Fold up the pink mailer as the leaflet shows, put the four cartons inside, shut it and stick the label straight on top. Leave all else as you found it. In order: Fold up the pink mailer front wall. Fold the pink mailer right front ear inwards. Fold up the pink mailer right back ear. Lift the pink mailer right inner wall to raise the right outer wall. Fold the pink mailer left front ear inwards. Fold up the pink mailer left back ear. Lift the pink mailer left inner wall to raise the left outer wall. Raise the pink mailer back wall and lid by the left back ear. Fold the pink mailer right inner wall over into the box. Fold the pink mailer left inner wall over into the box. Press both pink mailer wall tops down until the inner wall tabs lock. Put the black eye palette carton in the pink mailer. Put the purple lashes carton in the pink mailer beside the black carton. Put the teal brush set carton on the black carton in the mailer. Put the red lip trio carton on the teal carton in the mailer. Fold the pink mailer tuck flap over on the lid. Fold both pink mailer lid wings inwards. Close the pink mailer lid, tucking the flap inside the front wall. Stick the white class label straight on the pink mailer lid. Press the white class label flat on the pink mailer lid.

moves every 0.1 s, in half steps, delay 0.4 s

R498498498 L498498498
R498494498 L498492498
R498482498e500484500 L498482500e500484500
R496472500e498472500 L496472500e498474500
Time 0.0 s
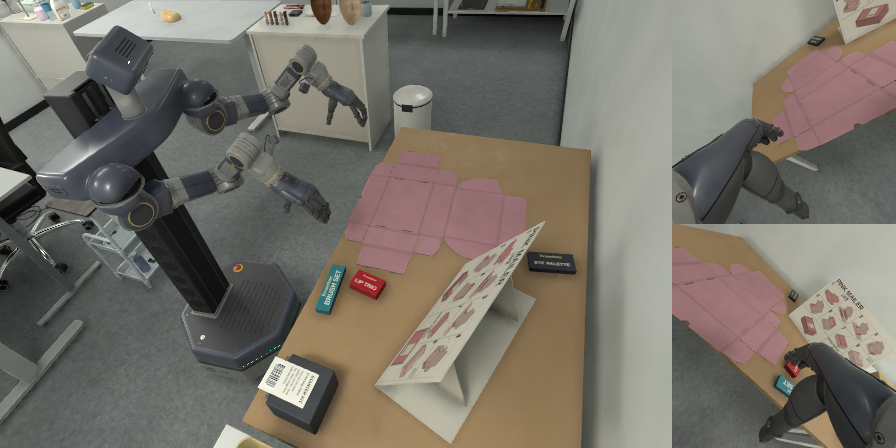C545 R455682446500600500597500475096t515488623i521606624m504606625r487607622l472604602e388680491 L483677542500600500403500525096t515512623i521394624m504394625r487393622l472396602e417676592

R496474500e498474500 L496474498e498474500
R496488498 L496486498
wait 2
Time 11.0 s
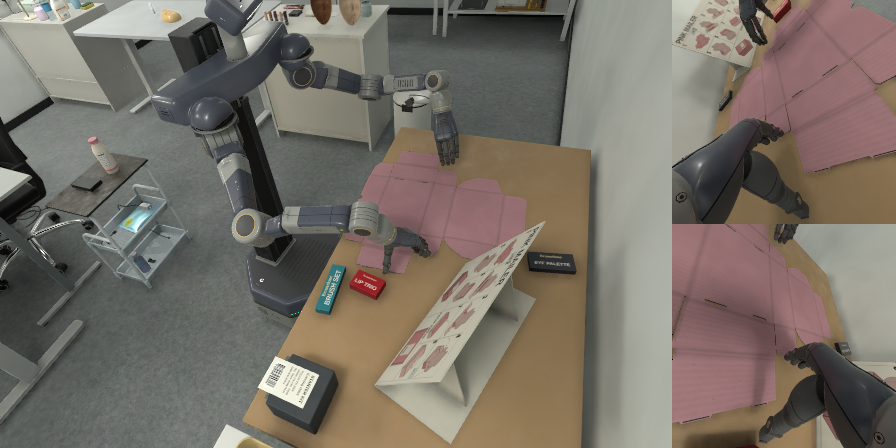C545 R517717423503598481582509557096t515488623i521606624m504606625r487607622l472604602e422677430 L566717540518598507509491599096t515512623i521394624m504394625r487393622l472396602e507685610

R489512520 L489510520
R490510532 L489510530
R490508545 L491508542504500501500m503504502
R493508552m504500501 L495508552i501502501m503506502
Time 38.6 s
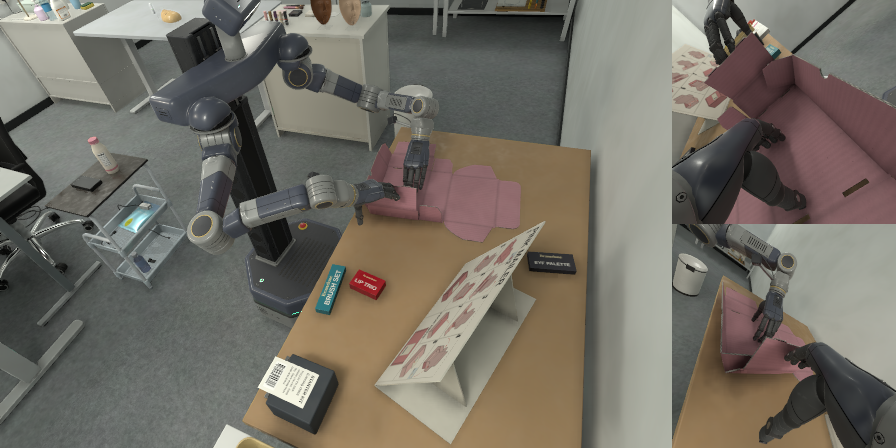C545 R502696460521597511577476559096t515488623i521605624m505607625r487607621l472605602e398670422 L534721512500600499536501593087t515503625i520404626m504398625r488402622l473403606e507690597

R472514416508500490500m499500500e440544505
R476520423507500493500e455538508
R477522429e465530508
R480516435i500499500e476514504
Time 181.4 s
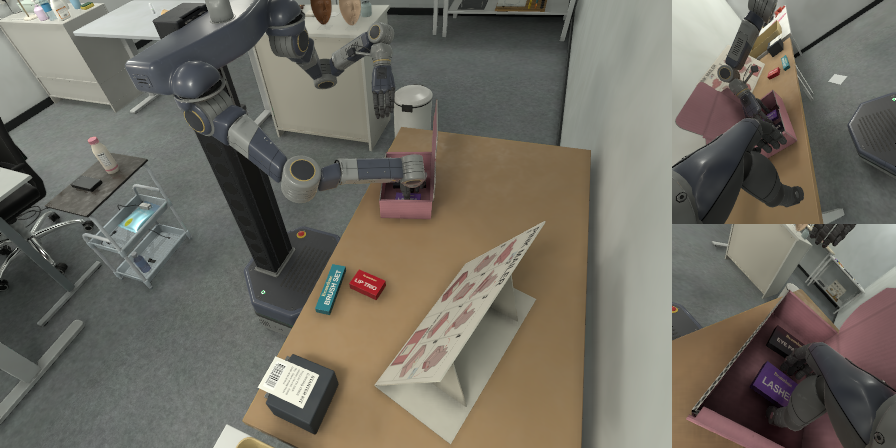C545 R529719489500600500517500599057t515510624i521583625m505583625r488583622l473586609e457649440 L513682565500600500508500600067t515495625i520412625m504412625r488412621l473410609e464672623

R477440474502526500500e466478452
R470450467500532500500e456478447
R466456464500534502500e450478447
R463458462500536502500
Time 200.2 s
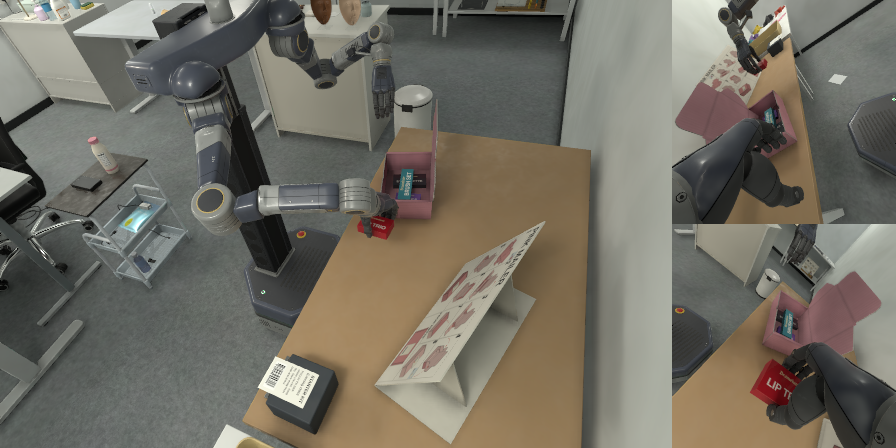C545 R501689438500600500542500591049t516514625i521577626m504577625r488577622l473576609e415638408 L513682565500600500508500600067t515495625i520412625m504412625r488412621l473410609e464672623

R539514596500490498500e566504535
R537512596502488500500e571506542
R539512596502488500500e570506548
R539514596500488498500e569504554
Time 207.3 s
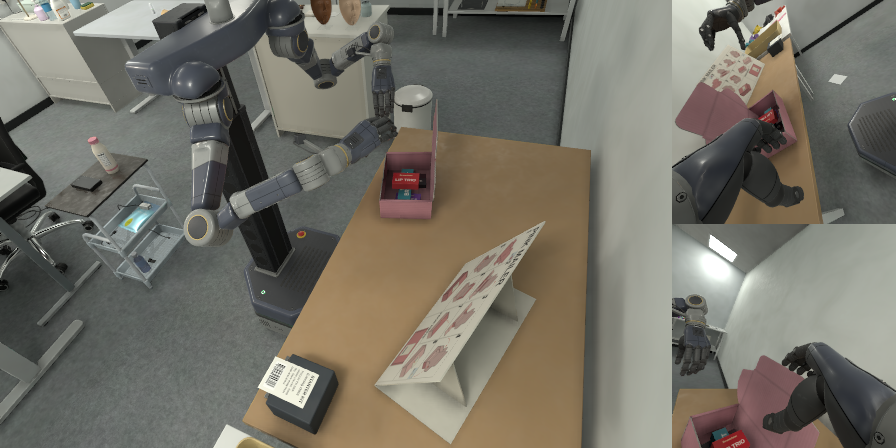C545 R505649473543565563565429528077t515501625i521593625m504593625r487593622l473591608e397664421 L513682565500600500508500600067t515495625i520412625m504412625r488412621l473410609e464672623

B503499505
B513495518
R500500500 B525491535
B535489550
B541488558
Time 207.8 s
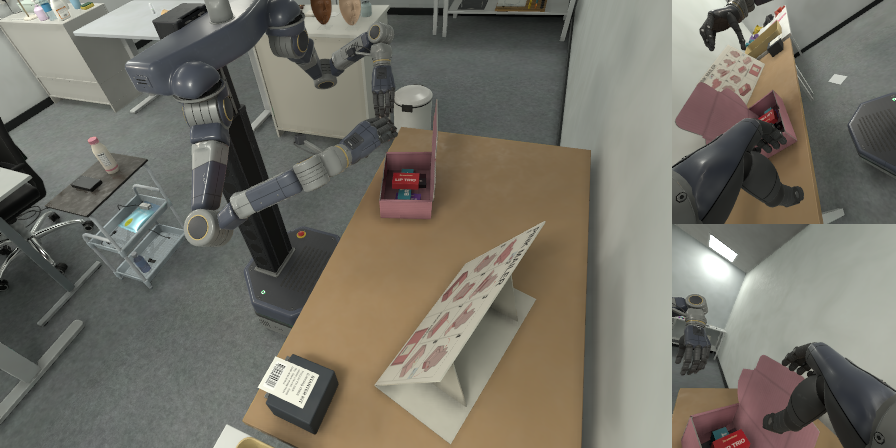C545 R505649473543565563565429528077t515501625i521593625m504593625r487593622l473591608e397665421 L513682565500600500508500600067t515495625i520412625m504412625r488412621l473410609e464672623

B541487557
B535488550
B525492536
B512497518
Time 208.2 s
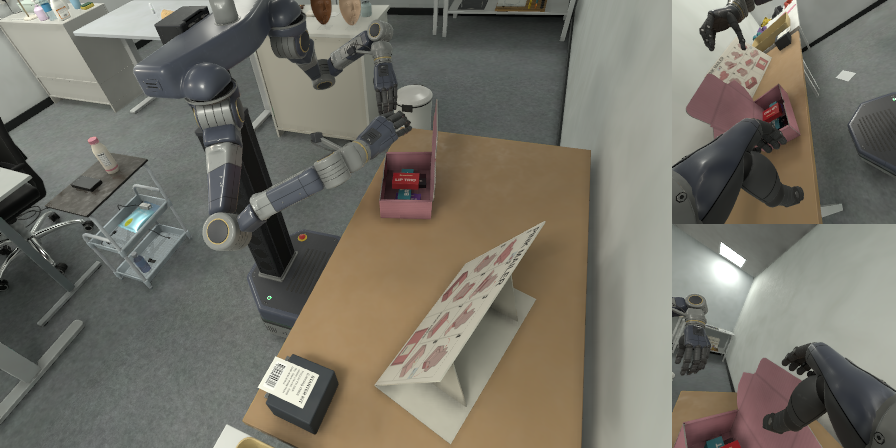C545 R518649476537565566562429534077t515501625i521593625m504593625r487593622l473591608e416665414 L516681569500600500498500600067t515495625i520412625m504412625r488412621l473410609e463672621

hold
hold
hold
R504502499500500500500
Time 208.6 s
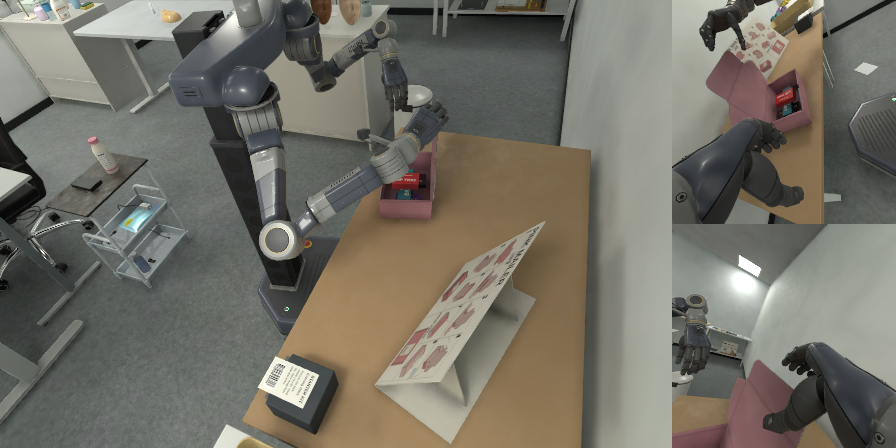C545 R540650483526565572556429543077t515501625i521593625m504593625r487593622l473591608e447665406 L524682574500600500483500599067t515495625i520412625m504412625r488412621l473410609e461672618

hold
hold
hold
hold
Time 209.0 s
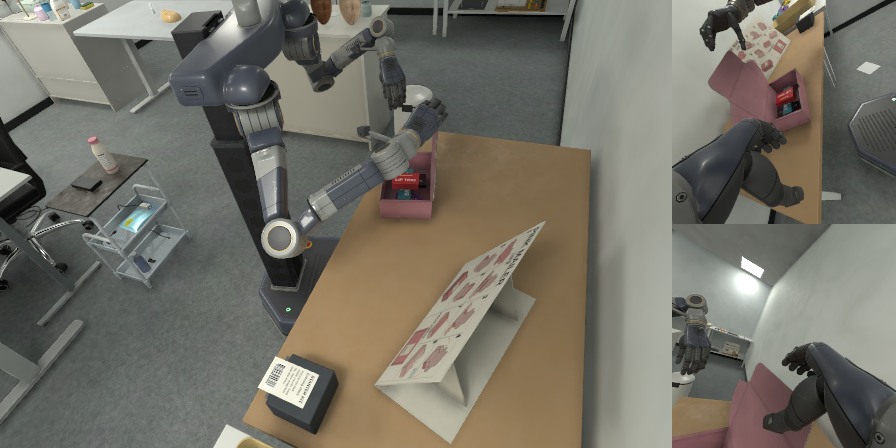C545 R538649484526565572555429544077t515501625i521593625m504593625r487593622l473591608e448665406 L522681576500600500482500598067t515495625i520412625m504412625r488412621l473410609e461672618

hold
R524500461509508493500 L501506480500486500500t500502500i501497500m500498500r500497500l499498499
R547500428516516488500 L506512460500470500500t500508500i501492500m500492500r500492500l499493497
R532500446511512492500 L505512452500464500500
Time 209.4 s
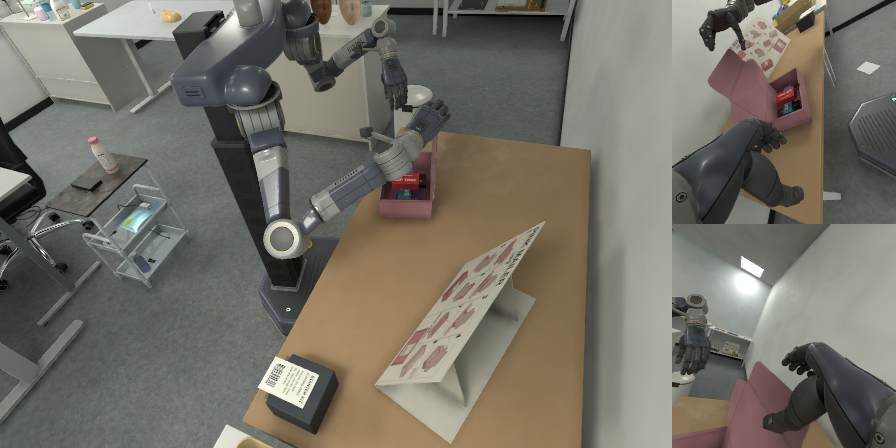C545 R540649484526565572555429544077t515501625i521593625m504593625r487593622l473591608e448665406 L524682575500600500483500598067t515495625i520412625m504412625r488412621l473410609e461672618

R508500483 L505510452500464500500
L504512454500466500500
L504512456500466498500
L504512454500466498500
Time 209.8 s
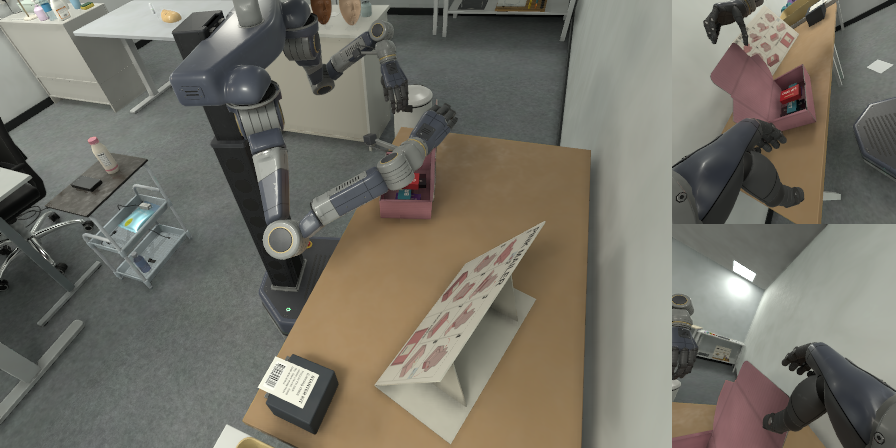C545 R545649476533559574555424536077t515501625i521593625m504593625r487593622l473591608e447669410 L524683571500600500472500596074t515497625i521408625m504409626r488408622l473409609e460675615

L504512454500466500500e495520465
L504512454500466500500e497518465
L504512454500464498500e497520461
L504514456500464498500e498522457
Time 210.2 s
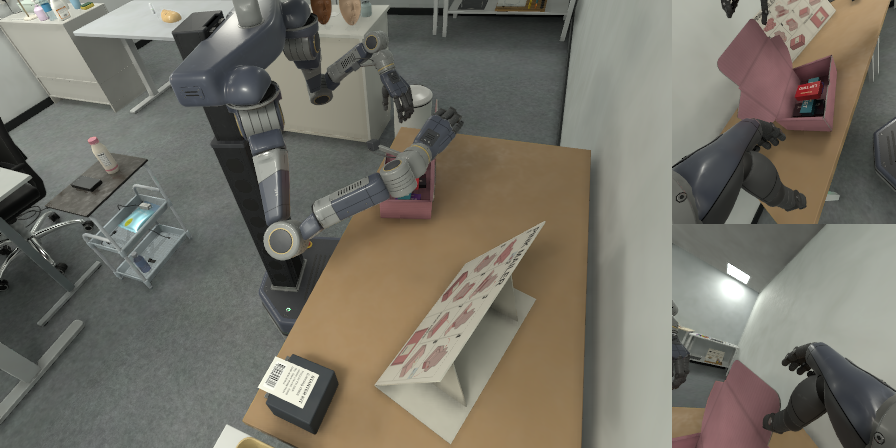C545 R546649474535558574554423534077t515501625i521593625m504593625r487593622l473591608e447670411 L525686561500600500447500585083t515503625i521404625m504404625r488404621l473406607e458681607

R498498500 L504514458500466500500e498520455
L504516456500466500500e499516453
L504518456500466500500e499516453
L504518458500466498500
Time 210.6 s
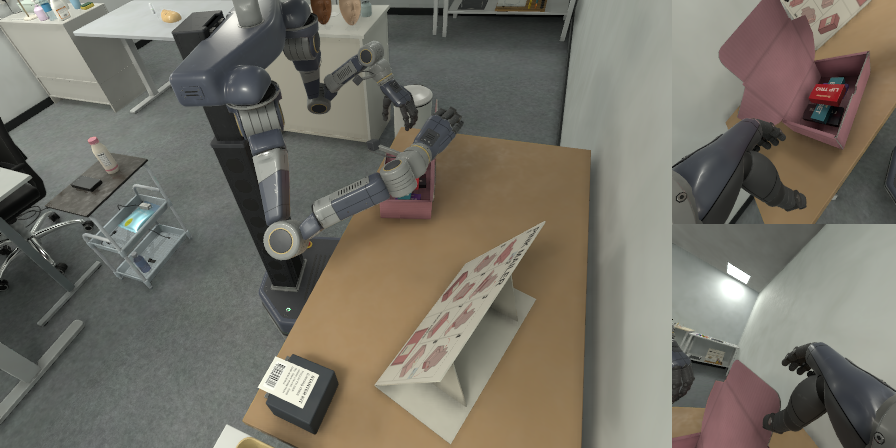C545 R546649474535558574554423534077t515501625i521593625m504593625r487593622l473591608e447670411 L527689550500600500426500568083t515503625i521404625m504404625r488404621l473405607e457685599

L504518456500464498500
L504518456500464500500e503512448
L504516460500468500500e516506470
L501510476500480498500
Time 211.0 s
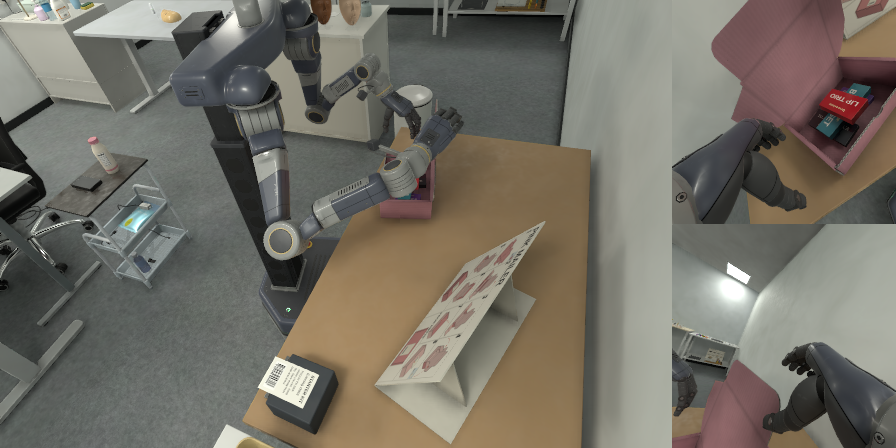C545 R546649474535558574554423534077t515501625i521593625m504593625r487593622l473591608e447670411 L528693540499600500411499546083t515503625i521404625m504404625r488404621l473405607e457689589

hold
hold
L500498502
hold
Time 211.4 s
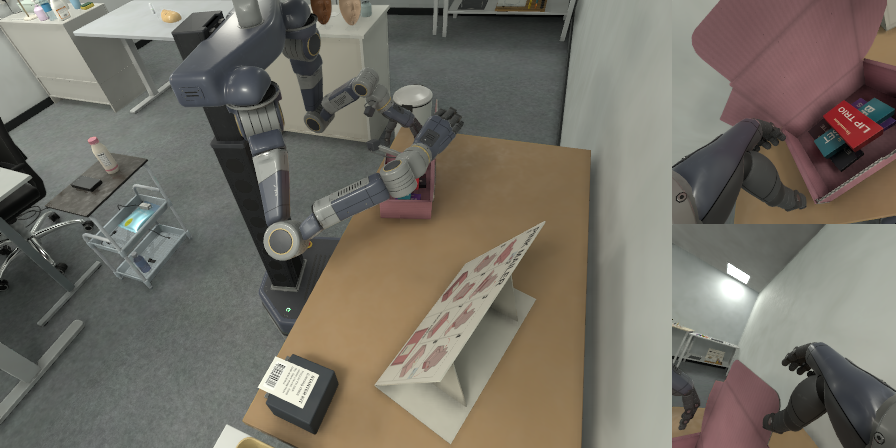C545 R546649474535558574554423534077t515501625i521593625m504593625r487593622l473591608e447670411 L529697530500600500402500521083t515503625i521404625m504404625r488404621l473405607e458692579

hold
hold
hold
L496500501
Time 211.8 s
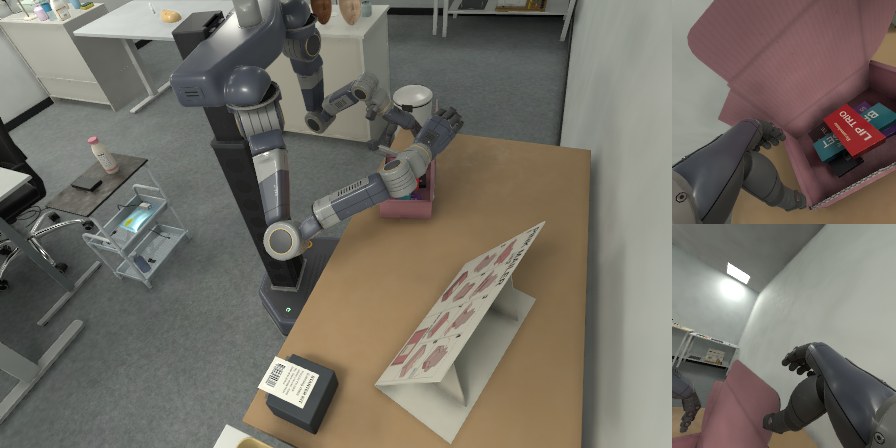C545 R546649474535558574554423534077t515501625i521593625m504593625r487593622l473591608e447670411 L530697529500600500402500518083t515503625i521404625m504404625r488404621l473405607e459692579

R499498504
hold
L498500502
hold
R498498502
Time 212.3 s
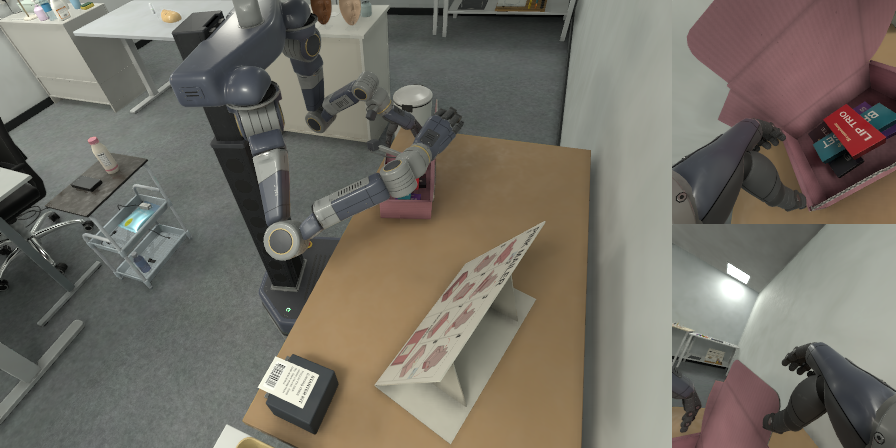C545 R546649474535558574554423534077t515501625i521593625m504593625r487593622l473591608e447670411 L530697529500600500402500518083t515503625i521404625m504404625r488404621l473405607e458692579

R496510501 L500506502
R494534501500502498500e484518516 L504516503e495498505
R494552499500504498500e474528527 L506522501e500496516
R494556499500506500500e475530531 L504524501e503496523
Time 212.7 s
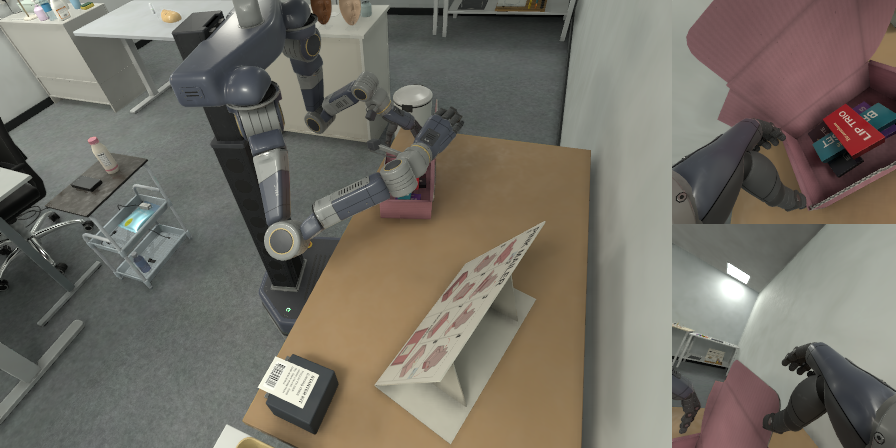C545 R547649474535558574554423534077t515501625i521593625m504593625r487593622l473591608e447670411 L530697529500600500402500518083t515503625i521404625m504404625r488404621l473405607e458692578

R496550501500500500500e484524526 L502524500
R493536505498490498500e502510514 L498524502
R493522507495480493500e520496499 L496520501
R495510509493472493500 L498522502
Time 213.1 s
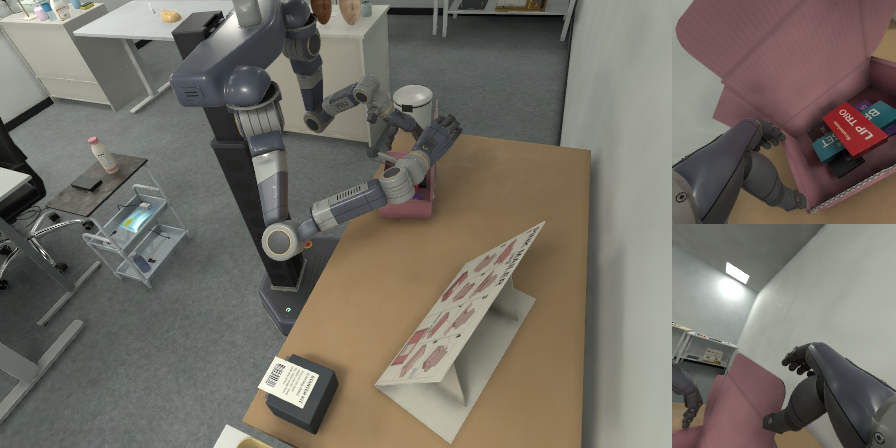C545 R546656474537557573554423533077t515501625i521593625m504593625r487593622l473591608e444674414 L531700529500600500402500518083t515503625i521404625m504404625r488404621l473405607e457692580

R496500512493466493500
R496496512493464491500
R494496513493464491500 L502520500500500498500
R492498513493464493500 Lt500503499m500502501
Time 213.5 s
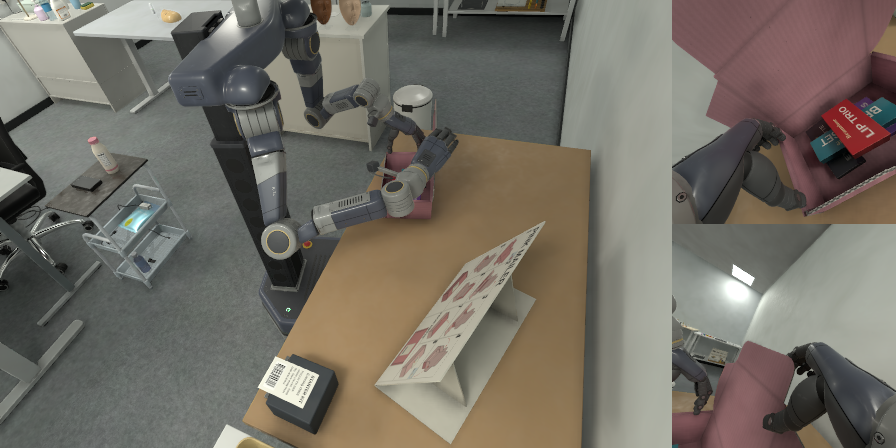C545 R544664474533557575550422537077t515501625i521593625m504593625r487593622l473591608e443676418 L531703529501600500402501518082t515501625i521404625m504404625r488404621l473405607e458690584

R492498513493466493500e554466487
R492498511491466491500e554464489 Lt499504499m500503501
R490500511490466488500e553466495
R490502511490466488500t497501500i501499500e553466499 Lt500504500
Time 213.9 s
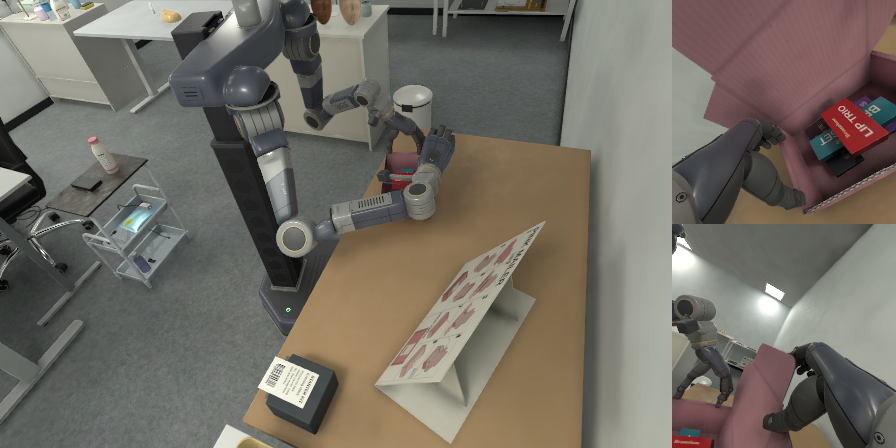C545 R543665476516559579533421553077t515501625i521593625m504593625r487593622l473591608e455671414 L530703529499600500402499518082t515500625i521404625m504402625r488404621l473405607e457691582

R490502511486468488500t495502499 Lm501503502
R490500513480472487500t493502499 L500520498t499504500
R492502513474476486500t492501499i503498500 Lm502503502
R492506513470480484500t491500500 Lt498504499
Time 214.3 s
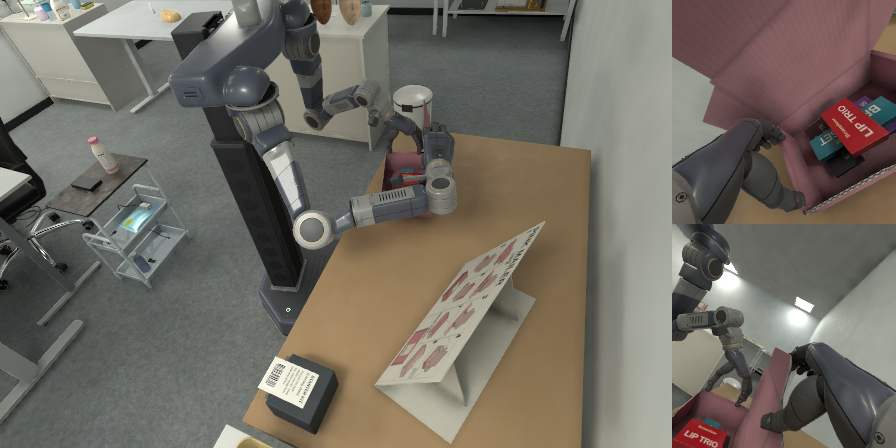C545 R540665478500564577512423563078t519500625i520594625m504593625r487593622l473591608e466664412 L531703530500600500402500517082t515501624i521404625m503403625r488404621l473405607e457691583

R494506513468486483500t490500500l500503499 Lt497505499m503503501
R494506511466490483500t489500500i503496501
R497508510464494481500t489500499i503496501e510460483
R499508508464498481500i503495501 Lm504502501
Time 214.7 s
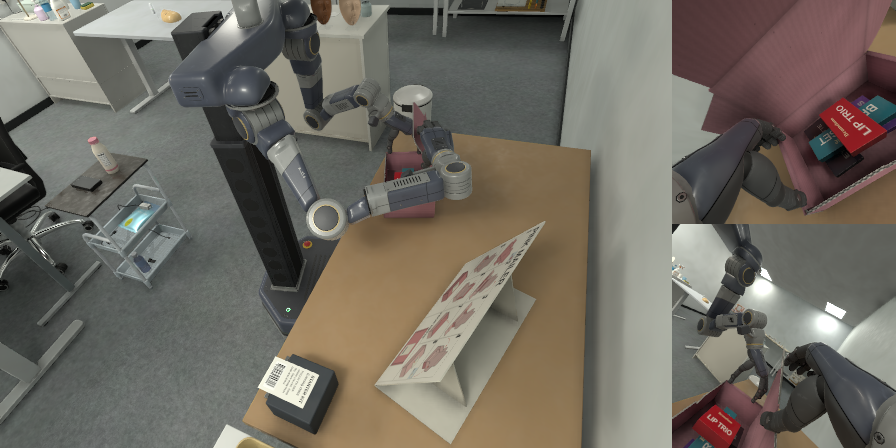C545 R538665479491574567492433573077t520502624i519594625m504593625r487593622l473591608e475657412 L531703530500600500401500516082t517501625i521404625m502404625r488404621l473405607e457691583

R497508506464502483500t491500499 Lt496505499
R497508504464506485500i502498501
R498506500464508485500i501499501 Lt495505499m504502501
R497506495464508485500
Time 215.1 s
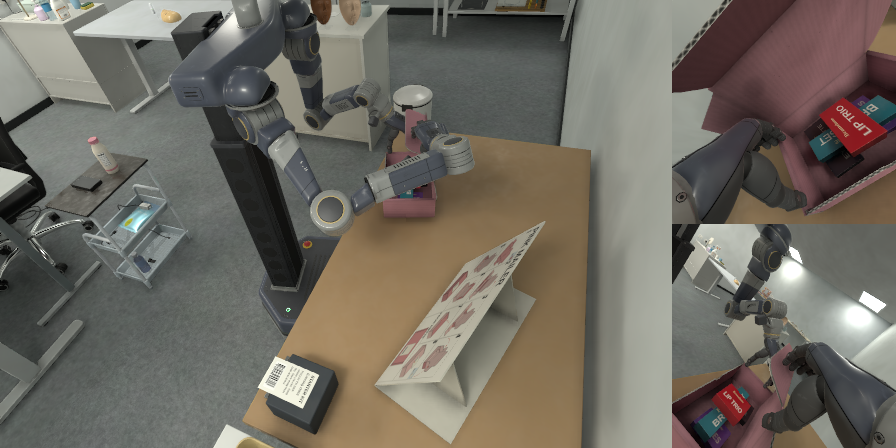C545 R537667480497588548480453586077t516501625i521593625m504593625r487593622l473594607e478650409 L531703530500600500401500516082t516502624i521404625m502404625r488404621l473405607e457691583

R497508493464510485500t496498499e499456482 Lt494505499
R497510492464512485500t497497499i500499500
R497506481473504488500t499497499i499501499m501494501 Lm504503501
R495498463491492495500t505499500i498502499m501491501 Lt493507499
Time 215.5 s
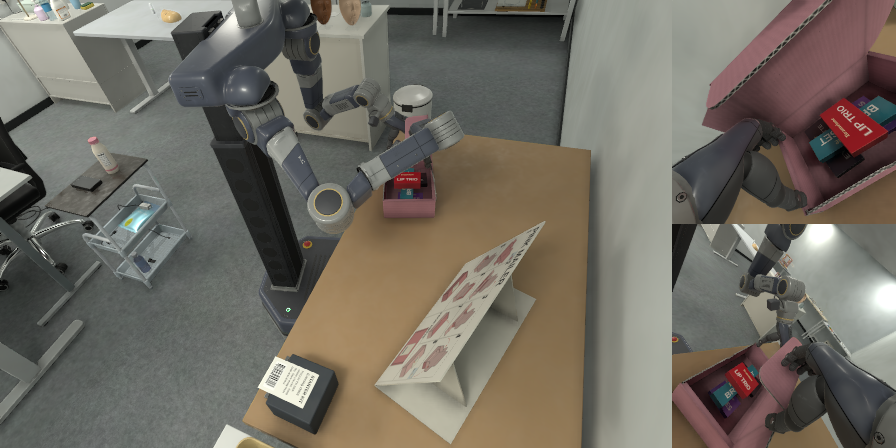C545 R537669480509597524480479596075t512503624i522592626m504593625r487593622l473594607e478643406 L531703530500600500401500516082t517502624i521404625m503404625r488404621l472405607e457691583

R495496463500490498500t506500501m501490502 Lt493507498
R497498481m501491501 Lt492507498
R499500496 Lt494506498m502502500
R500502500498500502500m501494500 Lt497497500i499503500m501502500
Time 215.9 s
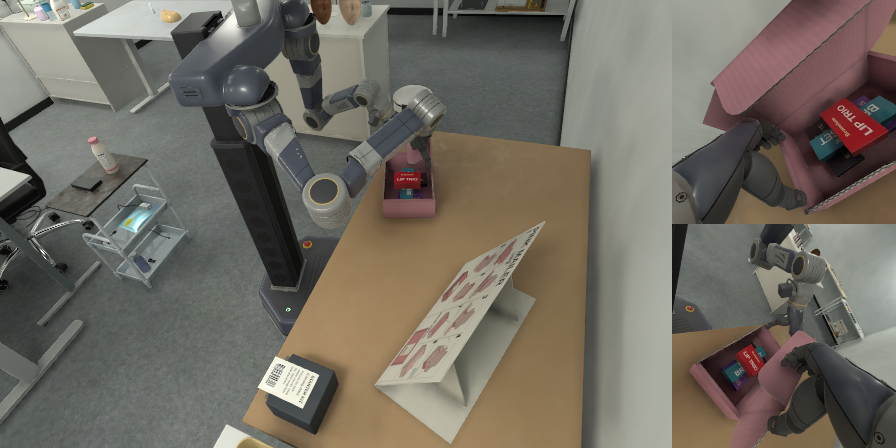C545 R536668477520598501485502599080t509500623i523591626m503599624r487594621l473594607e477635403 L531703530500600500401500516082t517501625i521404625m504403625r488404621l472405607e457691582

Lt498495500
Lt499497501m501502501
Rm500498500 Lt499498500i500499500
Rm500499500 Lt499499500
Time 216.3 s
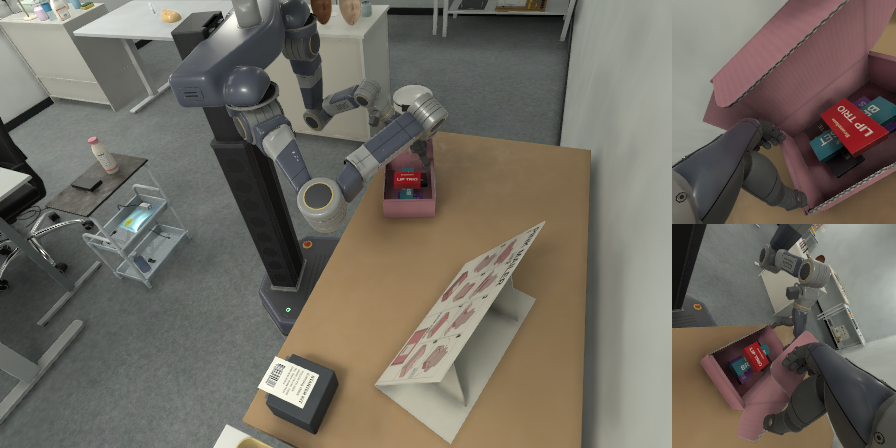C545 R535667472522598503480501598077t514500624i521592625m504592625r487593621l473594607e475635401 L531703530500600500401500515082t517502625i521404625m504404625r488404621l472404607e457691582

R502502500500498500500t500498500i500503500m500503501r500502500l500502499 L503516496500506498500t499500500m502503501
R506502499500488500500t500493500i500507500m500509501r500507500l500506497 L497490508500512498500t499501500i500498500m502502500r500499500
R512502498500476500500i500507500m500511501 L491458521498520498500t498504500i500496500m502500501r500497500l500497499
R516502498500468500500m500512500e532488519 L486436530499528496500t499506500i500495500m501498500r500496500l500496498e509492523
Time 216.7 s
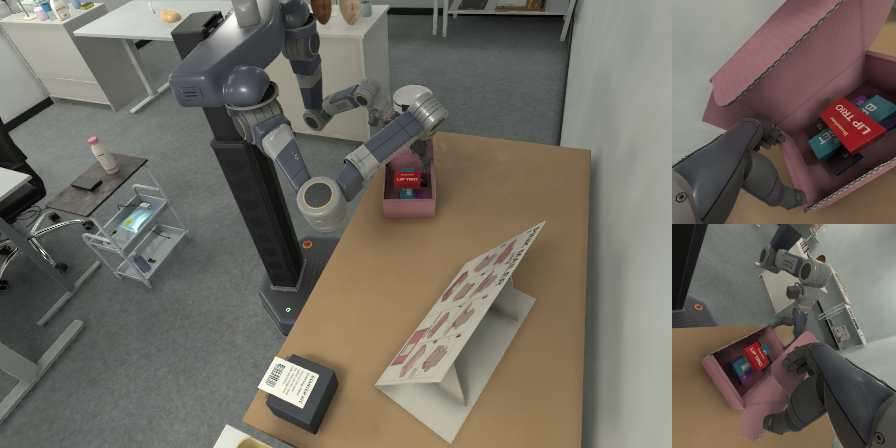C545 R535667472521598503480502598076t515500624i521592625m505590625r487593621l473594607e475635401 L530703530499600500401499516080t516500625i521407625m502402625r488404621l472404607e457691582

R514502500500466500500m499509500 L477436531499532496500t499505500m500497500e509492523
R512502498500466500500 L476444529497534495500
R514502498500468500500m499503500 L476448527497536495500t500501500
R513506496506474501500m499500500 L478450525498538498500
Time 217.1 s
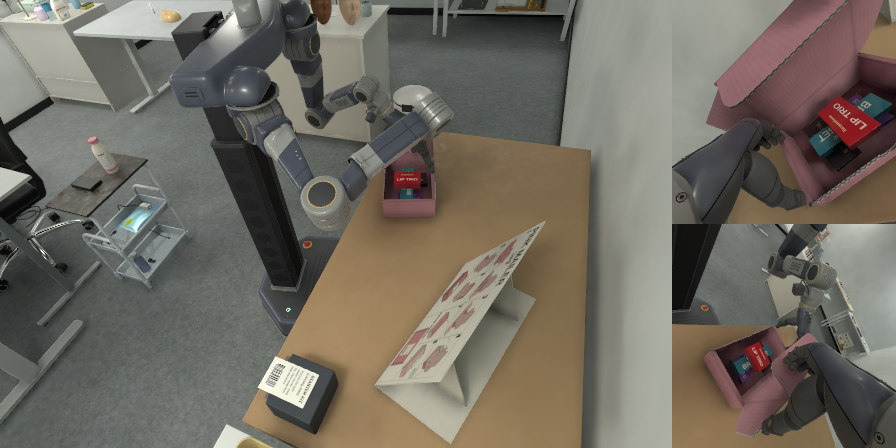C545 R537667471521598505471501596088t514494624i521599625m505595626r487599622l473597606e477635403 L529699532499600500403499524083t516501625i521404625m504403625r488403621l472403606e459691585

R509510495514480504500m500498500 L480452525498538498500
R505514493521490509500m501496500 L488454516498538498500
R501516490527496512500i500497501m501495500 L497454510498536498500
R499520490528500514500i501497501l499502499 L508452503498538500500
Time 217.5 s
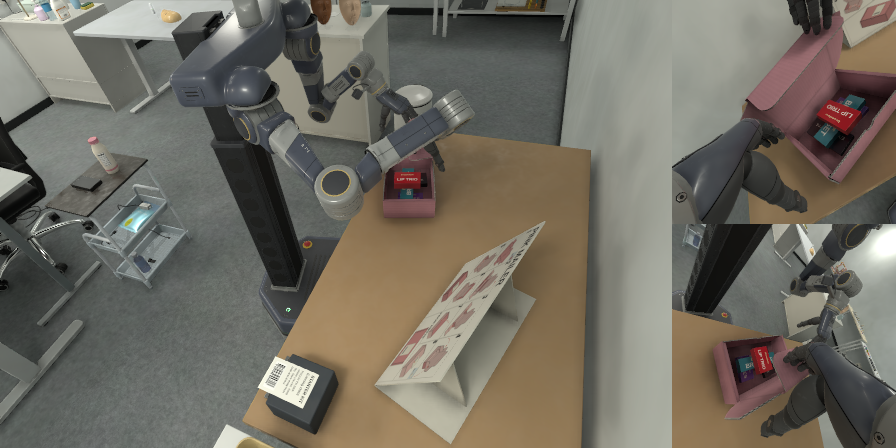C545 R540667471519597511447501585095t515493624i521601625m504605625r487600622l473598606e484633407 L525686538503600498412503548091t515506625i521400625m504400625r488400621l472400605e461688592

R499520492528500514500i501496501m500496500e497528510 L514452498498538502500
R499514496519500509500i501495501 L517452496498536500500
Rm500497500 L515454496498536500500
Ri501495502m500497501 L515458494498538500500
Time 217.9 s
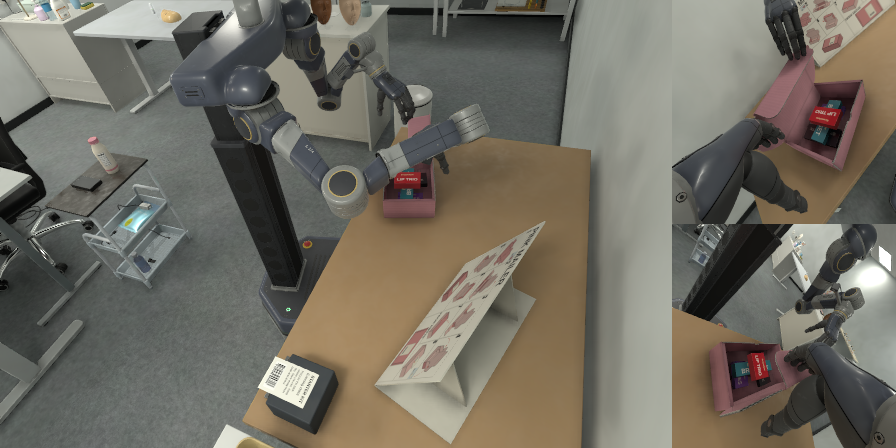C545 R542669470512595527440485578095t515493624i520603625m504603625r487600622l473598606e486637410 L523675542504600497430505571091t515507625i521400625m504400625r488400621l472400605e469682603

R496502497i501494502 L519464493498538498500
L524476489499536496500e542464506
Rm501497500 L526486486501536494500
L526490486501536492500
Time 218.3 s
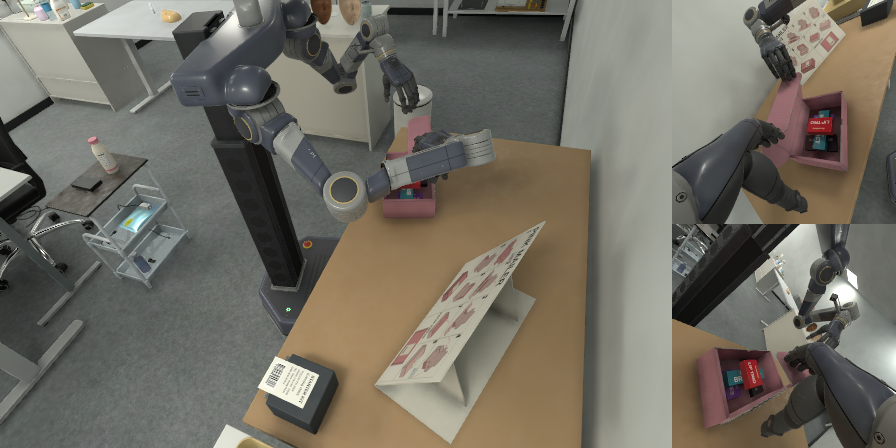C545 R542672470506591540441471575093t515493624i520602625m504601625r487600622l473598606e486641412 L527665542503600495453506588091t515507625i521400625m504400625r488400621l472400605e484671611

Ri501494501 L529490484499536492500
L529490484499536492500
Ri501495501m500499500 L527490484501536492500
L525494483501536492500
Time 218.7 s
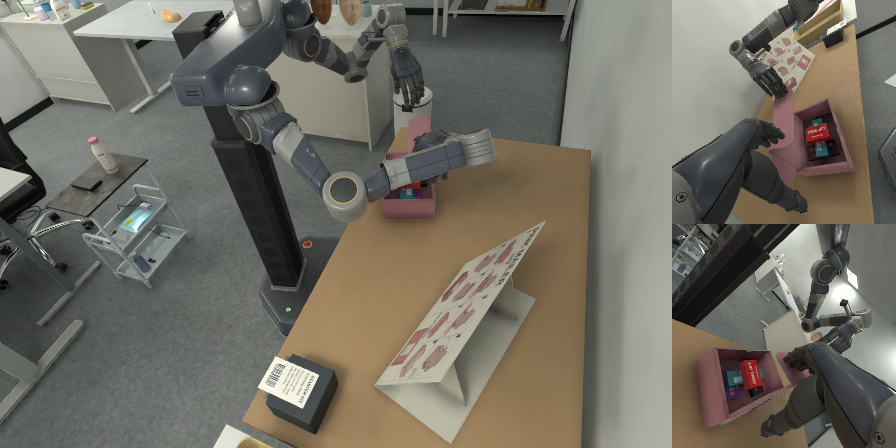C545 R541671470506591540441471575092t515493624i521601625m504600625r487600622l472598606e485641411 L532659540504600493480507598091t515507625i521400625m504400625r488400621l472400605e494663612

L523498483501536492500
L520504485499536492500
L518508484499536492500
Rm500500501 L517510482499536492500
